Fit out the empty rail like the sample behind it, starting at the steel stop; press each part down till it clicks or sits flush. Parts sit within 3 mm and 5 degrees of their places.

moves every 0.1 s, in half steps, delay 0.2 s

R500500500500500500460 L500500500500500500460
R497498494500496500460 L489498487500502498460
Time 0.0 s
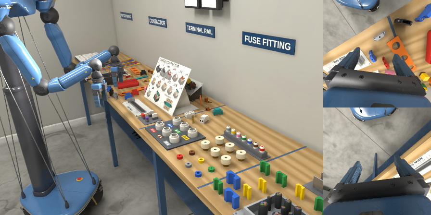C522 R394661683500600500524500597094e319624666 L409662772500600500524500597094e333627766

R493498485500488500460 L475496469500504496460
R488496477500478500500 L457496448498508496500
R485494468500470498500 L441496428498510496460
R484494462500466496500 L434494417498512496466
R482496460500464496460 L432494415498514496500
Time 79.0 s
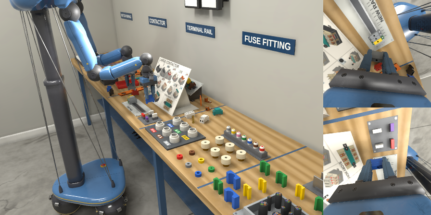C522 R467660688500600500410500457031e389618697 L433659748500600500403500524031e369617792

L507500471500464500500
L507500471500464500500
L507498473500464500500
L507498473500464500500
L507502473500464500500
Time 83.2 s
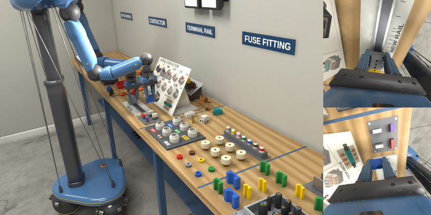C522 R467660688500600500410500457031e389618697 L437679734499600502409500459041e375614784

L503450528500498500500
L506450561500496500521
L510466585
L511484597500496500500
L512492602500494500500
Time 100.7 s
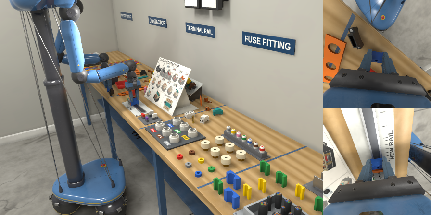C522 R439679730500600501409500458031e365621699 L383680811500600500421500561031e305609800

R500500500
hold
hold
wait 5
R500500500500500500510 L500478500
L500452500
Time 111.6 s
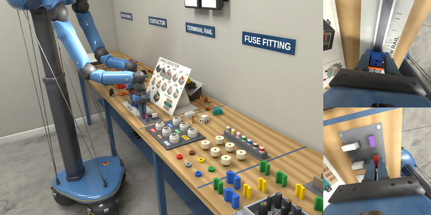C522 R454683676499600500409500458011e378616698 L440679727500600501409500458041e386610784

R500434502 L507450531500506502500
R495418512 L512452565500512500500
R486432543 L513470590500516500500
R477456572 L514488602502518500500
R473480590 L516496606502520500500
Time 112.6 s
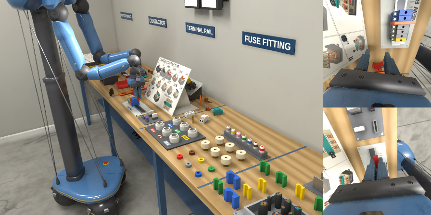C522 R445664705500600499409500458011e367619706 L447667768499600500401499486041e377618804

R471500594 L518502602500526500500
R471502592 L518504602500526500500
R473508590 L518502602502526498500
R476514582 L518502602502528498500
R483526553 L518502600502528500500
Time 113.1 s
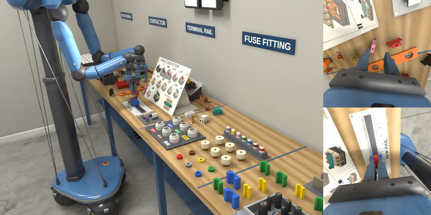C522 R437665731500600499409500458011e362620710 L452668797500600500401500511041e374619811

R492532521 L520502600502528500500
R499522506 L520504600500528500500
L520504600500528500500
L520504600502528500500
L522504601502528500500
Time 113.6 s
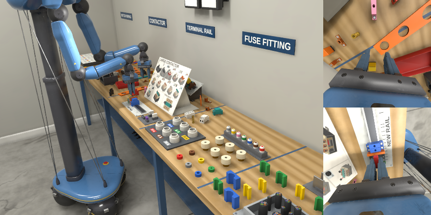C522 R435670738500600499409500458011e361620711 L457669825500600500407500537041e378618817

L522502601502528500500
L520502602500528500500
L520502600500528500500
L520502600502526500500
L520502600502526500500
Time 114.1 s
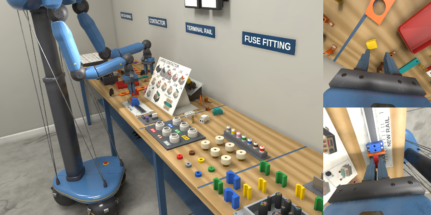C522 R435670738500600499409500458011e361620711 L462670851500600499419500558041e388614826

L520500600500526498500
L520500600500524498500
L519500596502522500500
L517500576502518500500
L511498551500512500500
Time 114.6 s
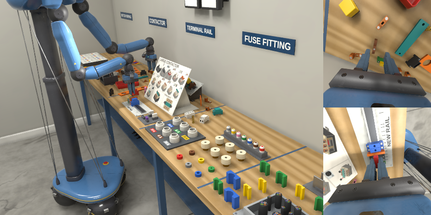C522 R435670739500600499409500458011e361620711 L467670879500600499435500576041e400606840

L505498527500506500500
hold
L502500500
hold
hold
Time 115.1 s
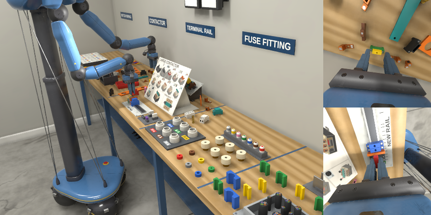C522 R435670739500600500409500458011e361620711 L469670889500600500442500581041e403602845

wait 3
R500504500
R498508502
R495510506
R495512510
R495516508
R500512502
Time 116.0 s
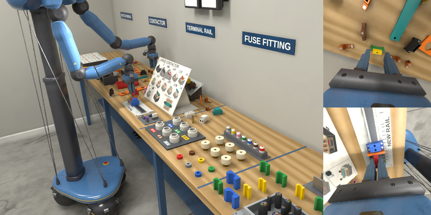C522 R434671739500600499409500458011e360620711 L469670888500600500442500581041e403602845

R500510498
R500510498
R500510500
R500510500
R500512500
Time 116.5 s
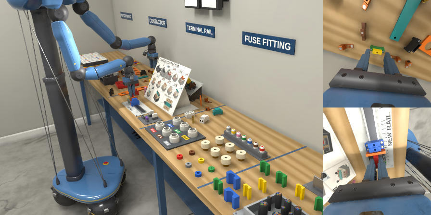C522 R434674740500600500409500458011e360620711 L469670889500600500442500581041e403602845

R500516500
R500500500
hold
hold
hold
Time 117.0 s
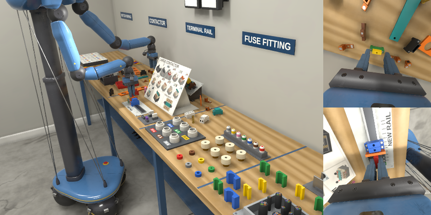C522 R434674740500600500409500458011e360620711 L469670889500600500442500581041e403602845

hold
hold
R498500500500500500510 L498514500
L498528500
R500500500 L498534500
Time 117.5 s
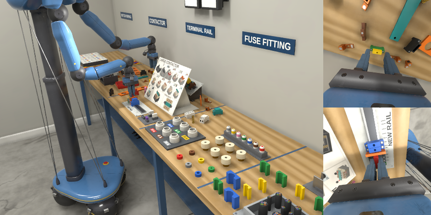C522 R434674740500600500409500458011e360620711 L469671889500600500442500581041e403602845

L498532502
L498530500
R500496498 L498526500
R500480496
R503464486 L500502500502500498460
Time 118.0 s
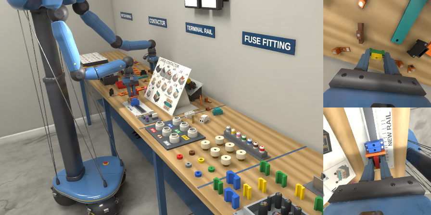C522 R434674740500600500409500458021e360620711 L469680889500600500442500581041e405600846

R514466457
R525478428 L500500498500500500500
R529490412
R531500407
R531504405
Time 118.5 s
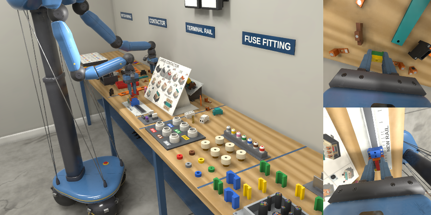C522 R438667728500600500409500458021e362620709 L469680889500600500442500581032e404601846

R531504405
R531504407
R529504406 L498496500
R529504406 L498478500
R531504407 L500454500
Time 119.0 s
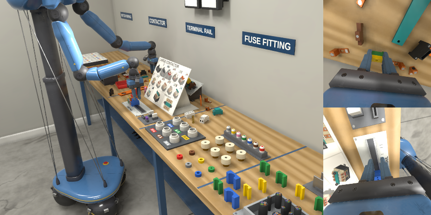C522 R448669699500600500409500458021e369619705 L469680889500600500442500581031e404601846

R531504407500502498500 L498428496500498500500
R531504407 L497412486500496500500
R529502406 L492426455500486502500
R527502412 L487452424498476502500
R523502430 L483478404498470500500
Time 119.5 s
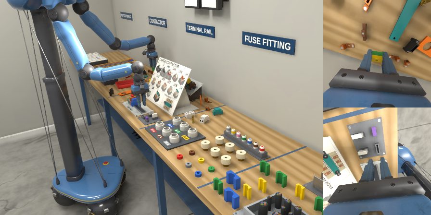C522 R456670673500600501409501459021e380615697 L468662884500600501437500578031e400605841

R517502451 L482492398500468500500
R509500475 L482498396500468502500
L482500396498468502500
L482500398498468500500
L482500398498468500500
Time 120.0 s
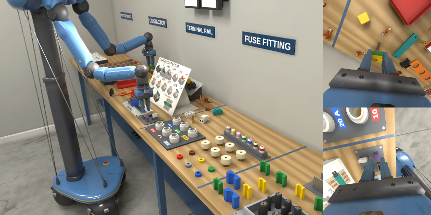C522 R460670661500600501409501459021e386612691 L464659859500600501419499559031e390613827

L484500396498468500500
L484498396498468500500
L482498396498468500500
L482498398500470500500
L484498398500470500500
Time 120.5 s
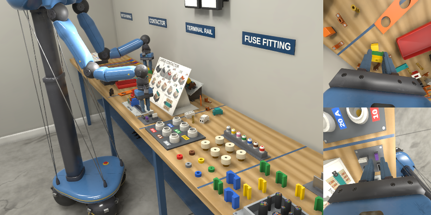C522 R460670662500600500409501459021e386612692 L459658828500600500404500528031e381617817

L484498398498470500500
L484498398498472500500
L484498398498472500500
L484498398498474500500
L482498398498476502500
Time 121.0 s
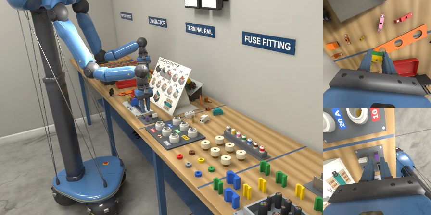C522 R460670662500600500409501459021e386612692 L455658802500600501400500503031e377618811

L482498398498476502500
L484498398498476500500
L486498398498478500500
L484498398498480500500
L484496396500482500500
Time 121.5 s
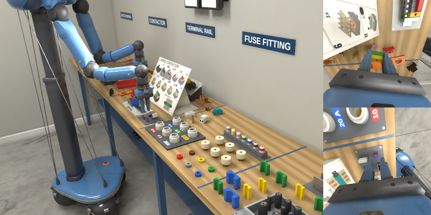C522 R460670662500600500409500459021e386612692 L450658773500600500402500480031e379617804

L484496398500484500500
L486498398498486500500
L486498398498488500500
L484500398498490500500
L483506402498490500500
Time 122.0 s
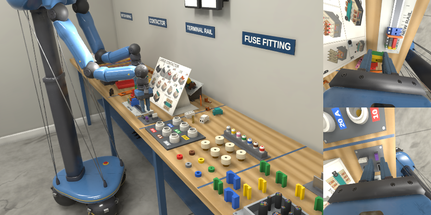C522 R460670662500600500409501459021e386612692 L445657742500600500407500463031e385613791

L488528418500492500500
L492548441
L497554472498498500500
L499548494
L500528504
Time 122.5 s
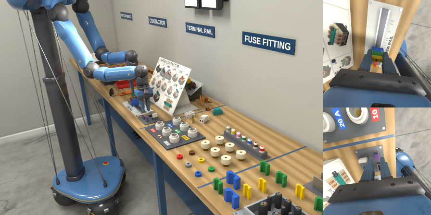C522 R460670662500600501409501459021e386612692 L442666722500600501409500458031e388608781

hold
L500500502
L500500500
hold
hold
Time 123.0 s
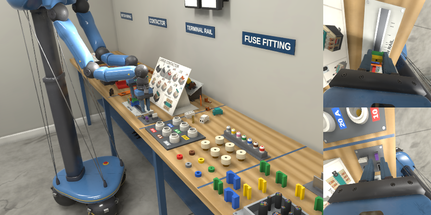C522 R460670662500600500409501459021e386612692 L442670723500600500409500458031e388609781

hold
hold
R500516502 L497514506502502500500
R502536500498498500500 L493530507
R504544500 L493534507
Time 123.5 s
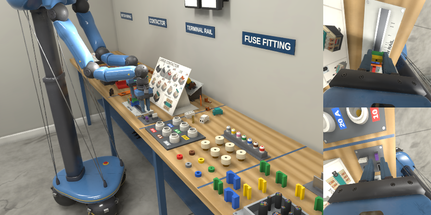C522 R460673662500600500409500459021e386612692 L442673723500600501409500458031e388609781

R504544500500498500500 L497530506
R502538500 L500524504
R500530500 L500518502
R500516500 L500516500
R500504500500500500479 L500520500500500500500
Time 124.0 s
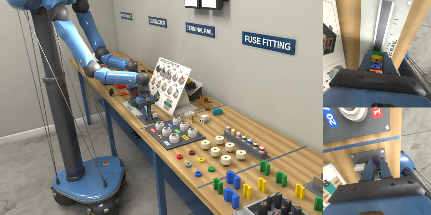C522 R461683662500600500409500457021e388611691 L441679724500600501409500459031e387609781

L500526500
L502528498
L500516498
L500504500
R502504496 L500502500
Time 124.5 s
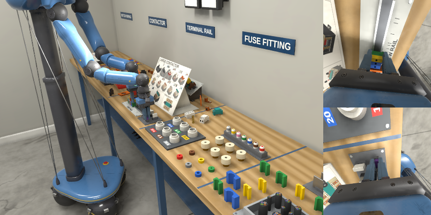C522 R461683662500600500409500457011e388611691 L441679724500600501409500458031e388608781

L500500498
hold
hold
hold
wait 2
L502502496
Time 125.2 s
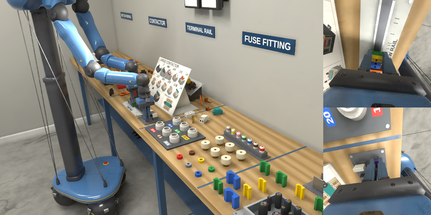C522 R461683662500600500409500457011e388611691 L441679724499600501409500458031e388609781

hold
hold
L502502496500500500510
hold
hold
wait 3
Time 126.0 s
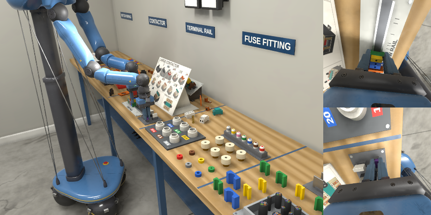C522 R461683662500600500409500457011e388611691 L441679724499600501409500458041e388608781

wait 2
R500500496
R500482496
R500458498 L500496498
R500430504 L500476498
R494416518 L500454504
R483432551 L499444532500502500500
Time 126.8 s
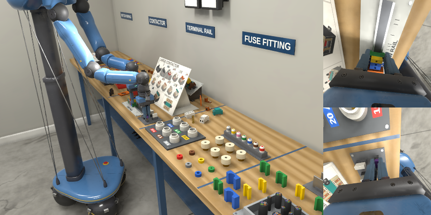C522 R461677662500600500409500458011e386612692 L442679724499600501409500458041e388609781

R472460580 L502446564
R469480595 L503468591500502500500
R468492601 L504492605
R468498601 L503502611500502500500
R468498597 L501504609
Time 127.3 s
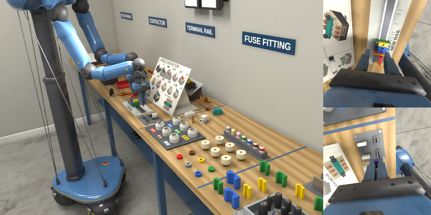C522 R454664683500600499409500457011e377616701 L442667742500600501408500460041e382615793

R469498595 L502504607502502500500
R468498597 L502502607502502500500
R468496597502502500500 L501502609500502500500
R468498597 L503504611500502500500
R469510595 L503504609502502500500
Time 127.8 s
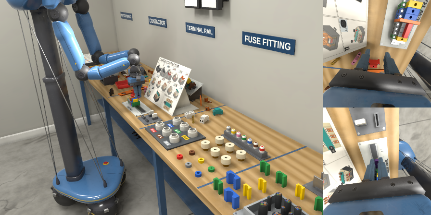C522 R445663711500600500409500458011e366619707 L443667772500600500408500462041e372619807

R474520586 L504502607502502500500
R483534551 L504502607502502500500
R494540518 L504502607502502500500
R500526504 L504502607502502500500
L504502607500502500500
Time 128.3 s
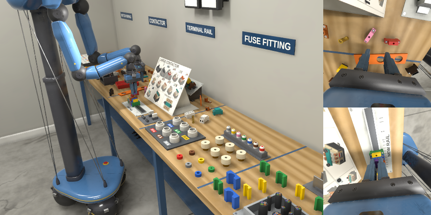C522 R439669728500600500409500458011e362620710 L444668800499600500407500463041e366620813

L503502609500502500500
L503502609502502498500
R500500500 L503502609502502498500
L503502609502502500500
L505502609502504500500
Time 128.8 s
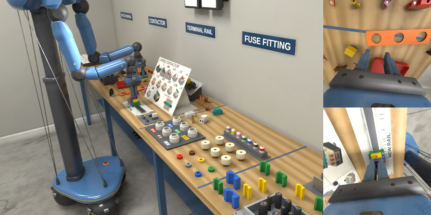C522 R439671728500600500409500458011e362620710 L444669829500600500406500465041e367620816

L505502609
L505502609
L505502609502502500500
L505502609
L503500609500502500500
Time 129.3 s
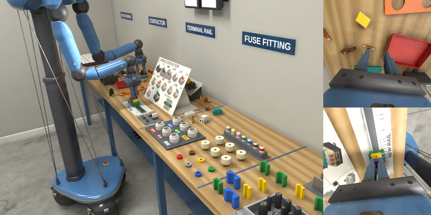C522 R439671728500600500409500458011e362620710 L445669863500600500405500467041e375618824

L503500609
L503502609502502500500
L504502605502502500500
L504500601502502500500
L504498583
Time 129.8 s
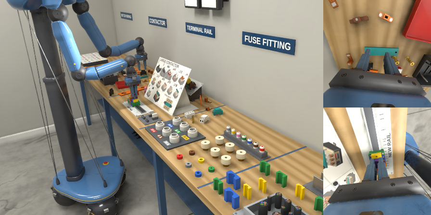C522 R439671728500600500409500458011e362620710 L446670893500600500405500469041e386612840

L502498559500502500500
L499500530
hold
L500498498
hold
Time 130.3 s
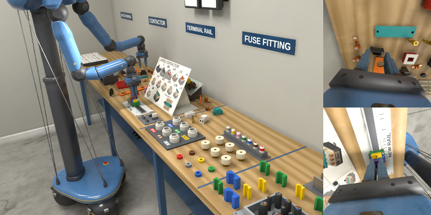C522 R439671729500600500409500458011e362620710 L446670907500600499404499470041e391606850

hold
hold
hold
hold
hold
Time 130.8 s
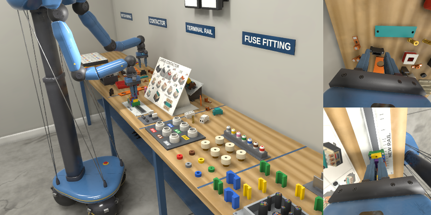C522 R439671728500600500409500458011e362620710 L446670906500600500404500470041e391606849

L500498502
hold
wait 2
R498500502
R497502506
R497504508
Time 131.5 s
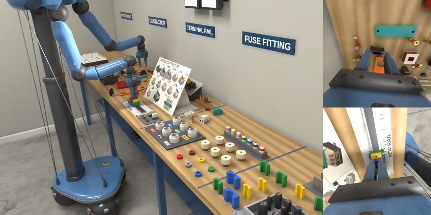C522 R439671729500600500409500458011e362620710 L446670907500600500404500470041e391606850

R497506508498498500500
R500508504
R500510500
R500510498
R500510500
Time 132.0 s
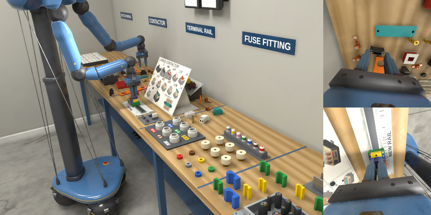C522 R439673730500600499409500458011e362620710 L446670907500600500404500470041e391606850

R500510500
R500510500
R500510500
hold
R500500500
